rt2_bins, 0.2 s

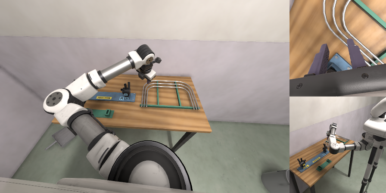R 738 45 139, 37 1 -93, -57 -79 -23, 36. Base. Camera 247 7 549, 65 6 -76, 9 -100 0

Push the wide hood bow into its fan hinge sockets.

0 141 108 124 138 130 102 180 128 128 128
